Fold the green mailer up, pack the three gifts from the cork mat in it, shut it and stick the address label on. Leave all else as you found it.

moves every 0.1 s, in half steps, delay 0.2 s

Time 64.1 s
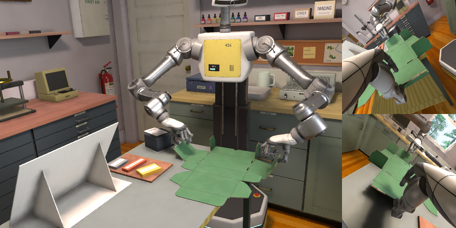C516 R506641593517598491587480455023t516525621i517581623m507547580r489544572e444590689 L601643544482598509587520455023t516475621i517419624m507453580r489457572e669584601

R465488515498500499500t498490502 L528488483t499507501
R462492496491502502500t498490502 L512488470493498504500t499508501
R475494462484504504500 L482486460485496508500t499507501
R490500437479504509500e515504467 L452492456480496511500
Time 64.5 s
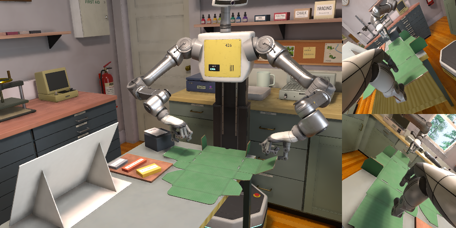C516 R504638593517598489587480455023t515525621i517581623m507547580r489544572e443588689 L602639542481598509587521455022t516474622i517419624m507453580r489457572e670583600

R502504424476506510500e524508459 L437498458477496514500e463510485
R510506426475506510500e532516461 L431502466477494514500t500501500
R514506433475506510500 L434504475478494513500
R516510444479504509500 L442512484480496511500
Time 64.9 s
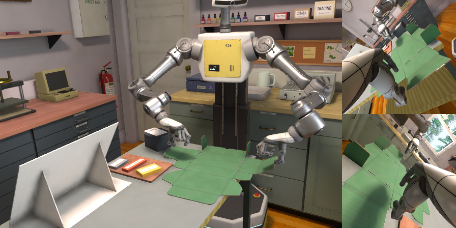C516 R502638578511596475587478455027t515521622i517581623m507547580r489544572e445589684 L591638532472596494586522455027t515479622i517419624m507453580r489457572e665584598

R514514456481504507500 L454516487482496512500
R511524474484504506500 L471524494487496509500
R507528490486504504500 L485526500490496507500
R502518499 L495516503493498504500
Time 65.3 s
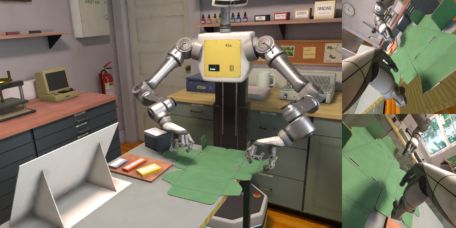C516 R505641566505592461587476456027t515521622i517581623m507547580r489544572e452593678 L580641528465592481586524455028t515480622i517419624m507453580r489457572e659588598

hold
hold
R494518507499498502500 L490514512
R487534511 L480530521500498500500
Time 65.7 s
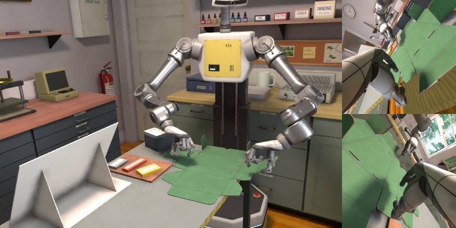C516 R505644565503590457586476456027t515521622i517581623m507547580r489544572e454597679 L579644527463590478586524455028t515480622i517419624m507453580r489457572e658591600

R472528517500498500500 L475534524500496500500
R465514521 L477528523
R475512516500498500500 L482524520
R492518508500498500500 L485520517500498500500
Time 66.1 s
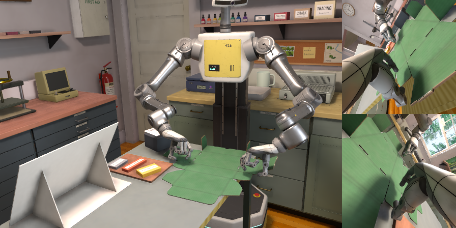C516 R501650567503590457587476457027t515521622i517581623m507547580r489544572e454597681 L575650531463590477587524456028t515480622i517419624m507453580r489457572e657595602

R506514500 L487510511
R514506496 L485502510
R516500494500500500500 L483498510
R516498494 L485496510
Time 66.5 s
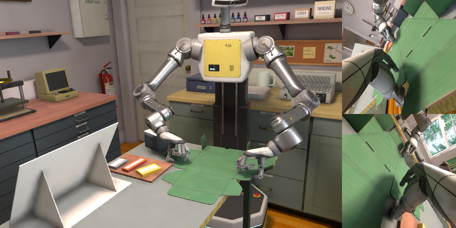C516 R500653568504590457588476458027t515521622i517581623m507547580r489544572e453597682 L571654533464590477587524457028t515480622i517419624m507453580r489457572e656598604

R511490497 L490488507
R506480500 L492480506
R506468500 L492470506t501495500
R509462498 L490462507t501494500
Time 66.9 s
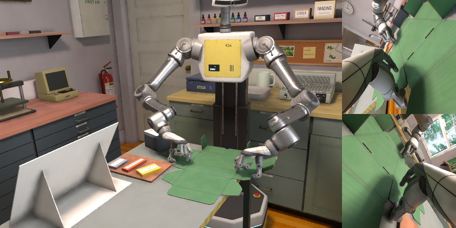C516 R503652567504590457588477458031t514517622i517581623m507547580r489544572e454597680 L569653534464590477587524457032t514484622i517419624m507453580r489457572e655598604

R514460496t501505500 L487462509t501493499
R516464494t501506500 L483464510t501492499
R521466493t501507499 L480468511e499488489
R518472495t502508499 L483470510t501492499
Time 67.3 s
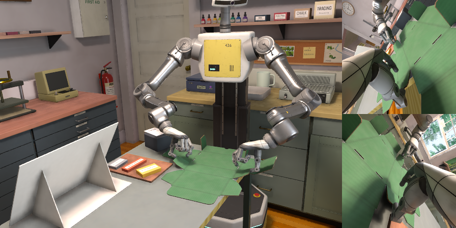C516 R504646566504590457588477458032t514516623i517581623m507547580r489544572e453596680 L568647535464590476587524457031t514483623i517419624m507453580r489457572e657596604

R496484505t502509499 L504480499
R470500517 L530494488t501493500
R459520522 L542514483
R461534520t500498500 L537532485t500502501
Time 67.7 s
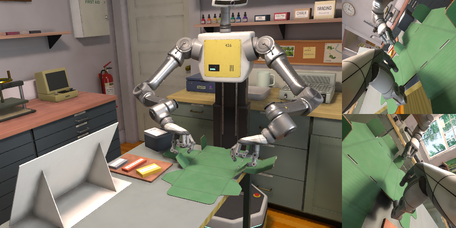C516 R505641566504590457588476458025t515523622i517581623m507547580r489544572e453594678 L567641535464590477587524457024t515476622i517419624m507453580r489457572e658594602

R477526514t499496500 L523526492t499505500
Lt499505500
R499498502
R499498502t500499500
